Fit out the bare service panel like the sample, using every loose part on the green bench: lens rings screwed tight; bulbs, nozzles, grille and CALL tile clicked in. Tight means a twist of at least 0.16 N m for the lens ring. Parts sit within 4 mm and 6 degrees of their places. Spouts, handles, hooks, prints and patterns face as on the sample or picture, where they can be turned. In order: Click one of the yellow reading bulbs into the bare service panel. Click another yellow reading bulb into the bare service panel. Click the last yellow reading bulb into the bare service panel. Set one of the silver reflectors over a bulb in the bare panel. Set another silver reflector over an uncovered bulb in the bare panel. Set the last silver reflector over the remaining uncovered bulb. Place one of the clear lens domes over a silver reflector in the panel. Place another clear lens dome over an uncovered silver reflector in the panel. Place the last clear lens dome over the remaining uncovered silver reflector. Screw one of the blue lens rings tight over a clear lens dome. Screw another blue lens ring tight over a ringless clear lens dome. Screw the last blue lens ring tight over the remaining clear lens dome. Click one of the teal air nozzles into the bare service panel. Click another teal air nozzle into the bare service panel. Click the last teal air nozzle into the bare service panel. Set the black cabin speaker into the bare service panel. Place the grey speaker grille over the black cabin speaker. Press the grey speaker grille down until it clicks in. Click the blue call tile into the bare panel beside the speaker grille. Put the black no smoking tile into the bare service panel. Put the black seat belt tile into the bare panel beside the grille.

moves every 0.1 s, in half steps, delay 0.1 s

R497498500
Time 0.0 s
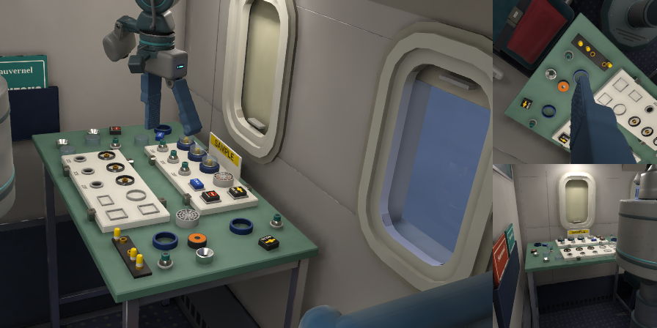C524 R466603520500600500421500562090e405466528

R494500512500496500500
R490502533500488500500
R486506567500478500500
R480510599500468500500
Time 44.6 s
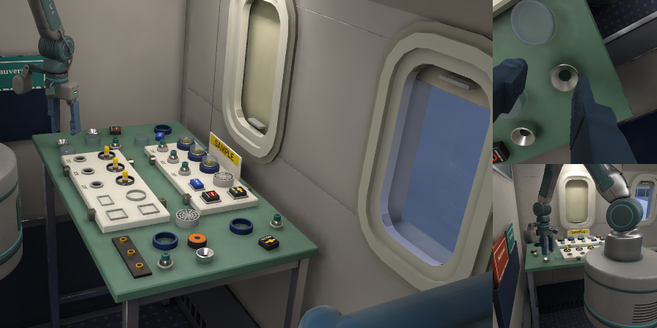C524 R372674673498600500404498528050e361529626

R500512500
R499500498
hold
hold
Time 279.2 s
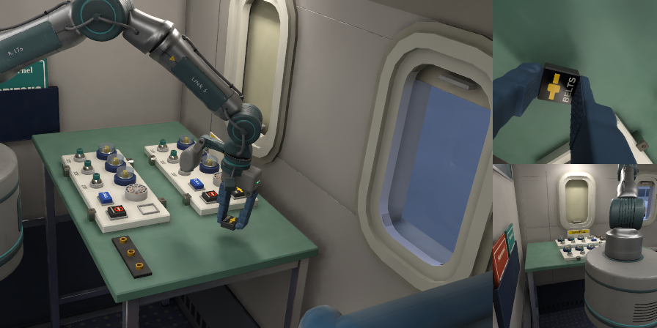C524 R498675565488599504406487531035e428552563

R378488525503438505500
R379486527503438508500
R379486526504438508500
R384490525506440508500
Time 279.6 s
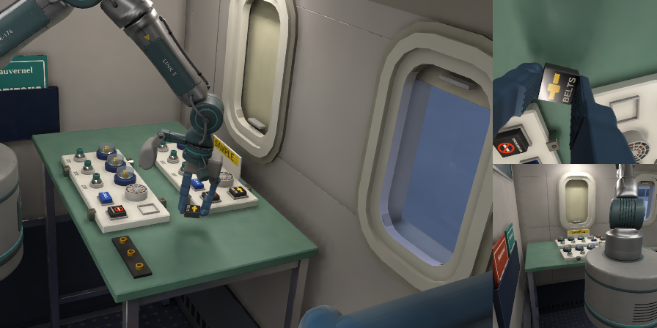C524 R474673570484599501402484489035e417539567

R391494522505444507500
R416500518505458505500
R441506514502472505500
R471506506501486503500
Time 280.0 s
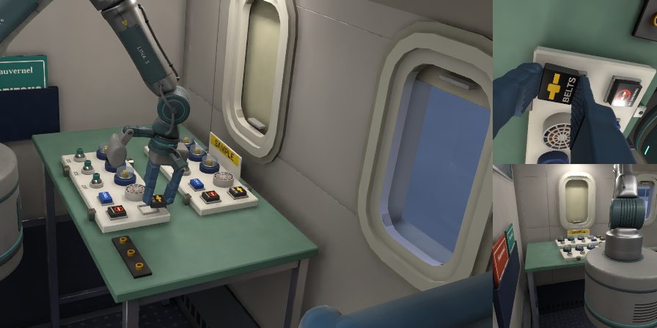C524 R455673574481598498412482456035e411533570

hold
hold
hold
hold
hold
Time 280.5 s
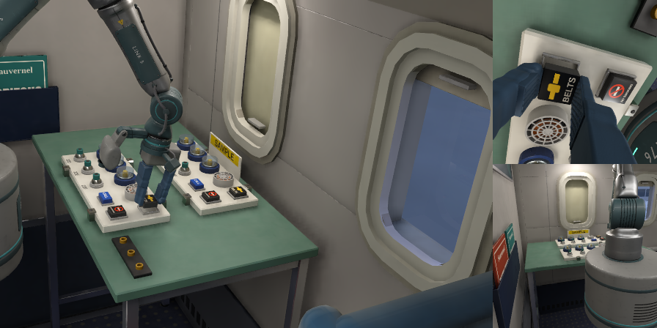C524 R452674574480598497414481452035e411533571

R500498500
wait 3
R496502500
R496508500
R496510500
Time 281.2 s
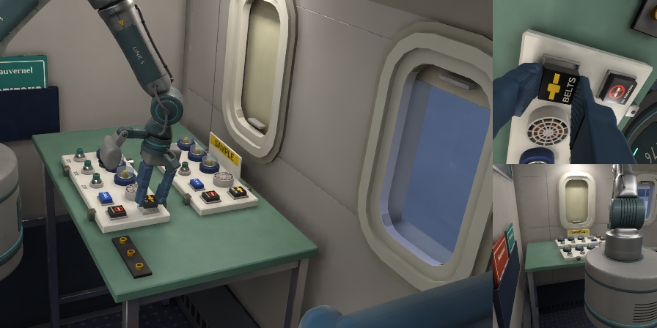C524 R453675574480598497414481452035e411534571

R497508501
R500504500
R505502498
R504504497498500495500
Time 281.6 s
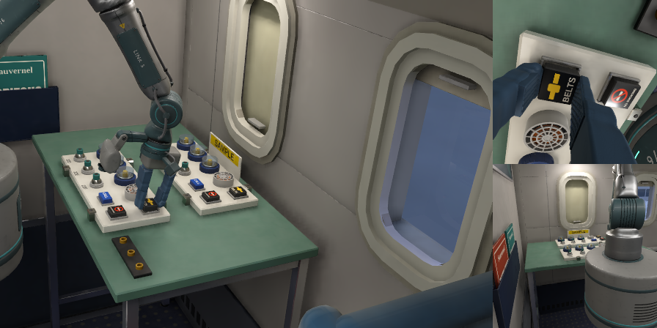C524 R453676574480598497414481452035e413535571

R500506500496500486500
R497508501495500484500
R496508503498500487500
R495506502
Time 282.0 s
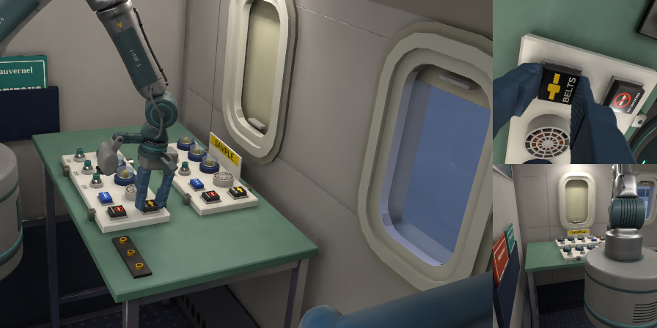C524 R453678574488599495413487452035e411533572

hold
R497504501499500502500
hold
hold
hold
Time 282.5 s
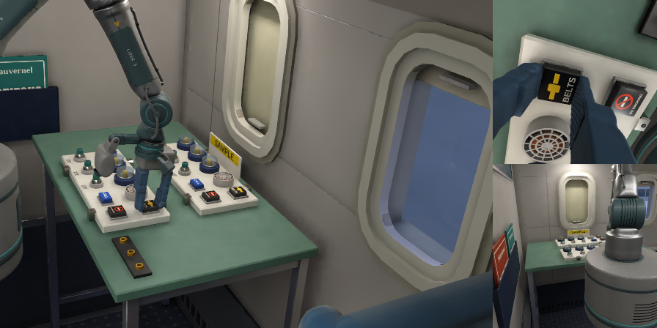C524 R453678574490599495413489453035e410533572

R497500501499500502510
R496498500499500502508
hold
R494496499
R494496499
hold
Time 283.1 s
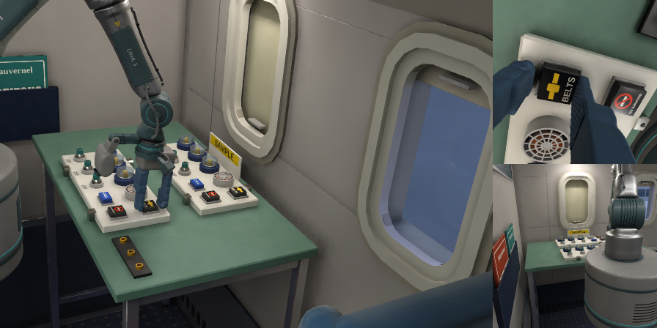C524 R452678574489599494413488453043e410533572

hold
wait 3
R499478506
R503456515501500498527
R512432541
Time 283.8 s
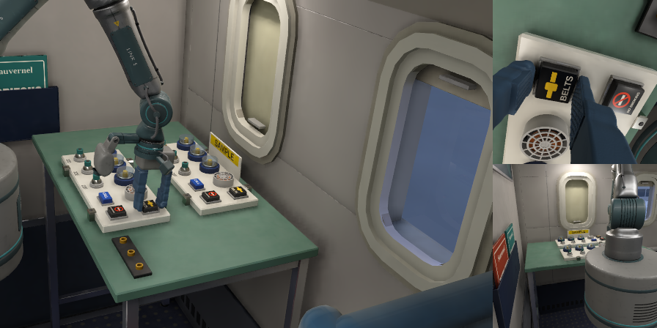C524 R452676574489599494413488453043e407530572

R520424568502500496500
R526426594503500495500
R529432605503500495500
R533438611503500495500
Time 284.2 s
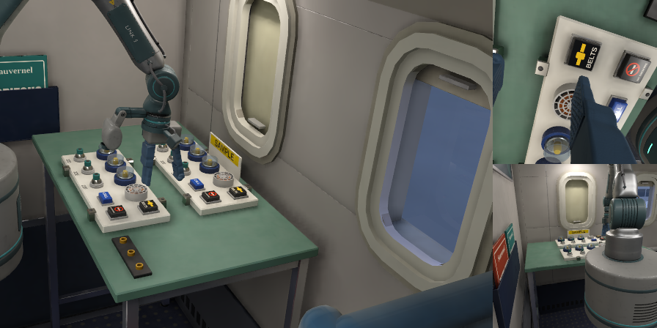C524 R457662588492600496412491453070e400526578

R535440612504500493500
R534440614506500494500
R532440613506500494500
R534444609506500494500
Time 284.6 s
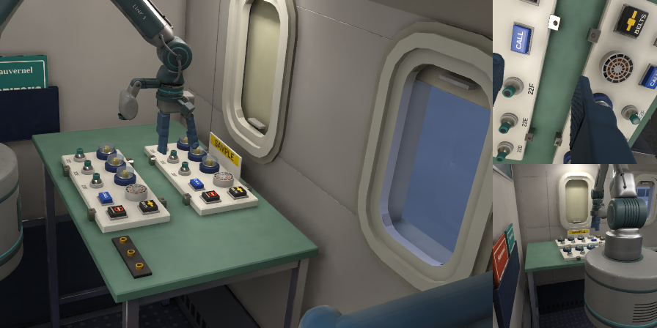C524 R464649611496600497412495453070e397525587

R530448603
R524458581505500496500
R516472559
R507484529
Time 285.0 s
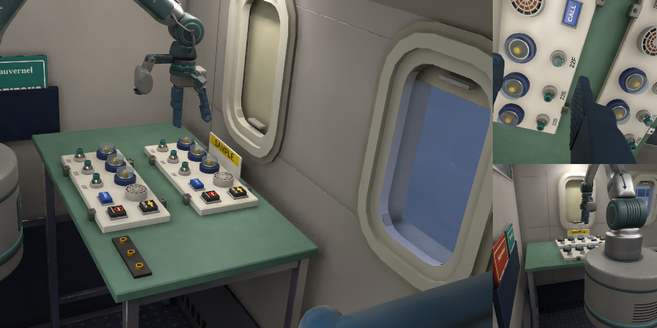C524 R469640630499600499412499452070e397527593

R501494510501500498500
hold
hold
hold
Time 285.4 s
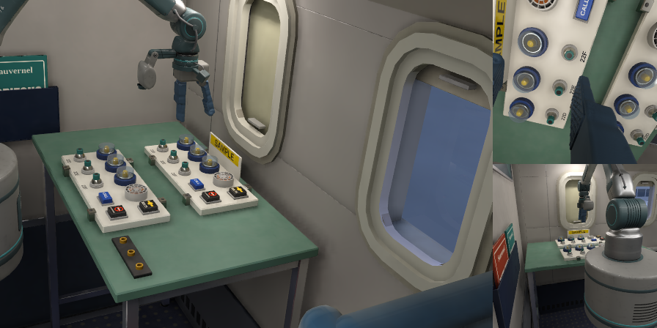C524 R470639632500600500412500452070e397528593

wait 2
R499496497
hold
R499498497
hold
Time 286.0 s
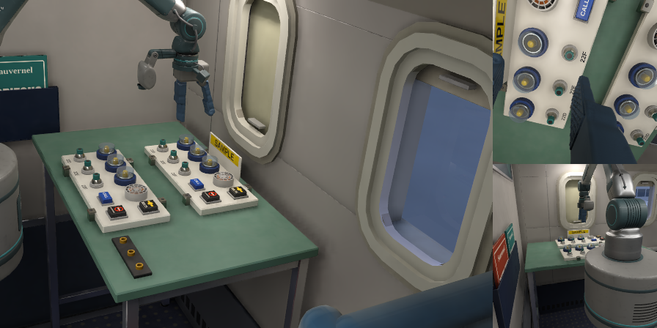C524 R470639632500600500412500452070e397528593

hold
hold
hold
hold
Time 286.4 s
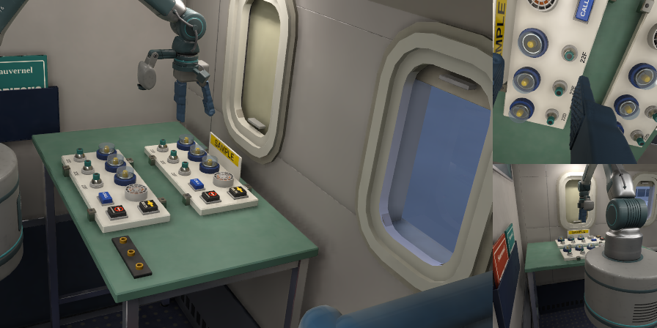C524 R470639632500600500412500452070e397528593

hold
hold
hold
hold
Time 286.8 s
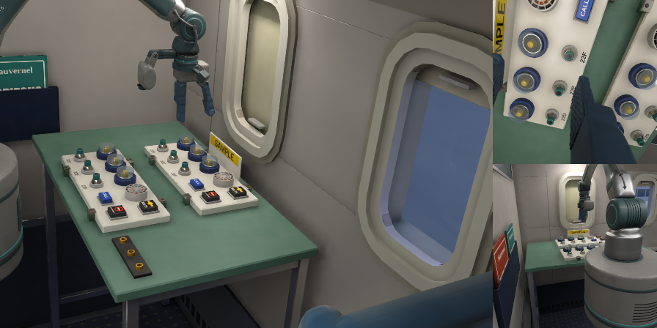C524 R470639632500600500412500452070e397528593

done
